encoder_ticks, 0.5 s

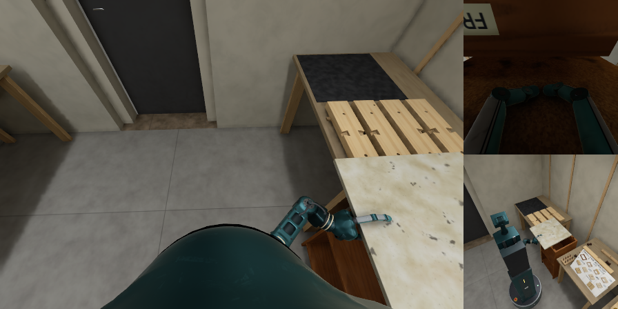R joints 47 14 65 -86 -77 43, 263 -502 111, -2 -97 25, 87 11 49, 17, tips 0 -12 148, 12 7 149, -21 12 152. Torso joints 683. Base. Camera 103 -10 747, 58 -3 -82, -6 -100 0
2586,2204,2786,1073,1176,2535,17,0,-12,148,12,7,149,-21,12,152,683,0,0,2048

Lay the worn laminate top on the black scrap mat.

2591,2224,2714,986,1162,2654,2,0,-1,142,-6,-3,138,5,-3,136,684,116,0,2046
